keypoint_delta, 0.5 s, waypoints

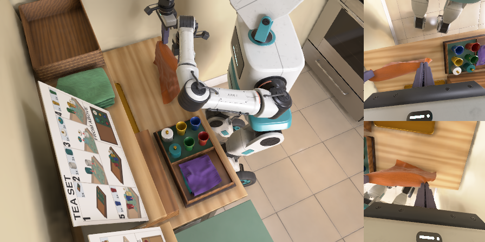R -54 999 1000, -5 100 -3, -38 0 92, 2. L 21 998 819, -5 100 -1, 37 1 -93, 2. Base. Camera 1230, 2 87 49, 100 -3 0

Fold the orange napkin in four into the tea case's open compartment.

R506452479499500505502500496 L510452481500500503502501495 B500500500
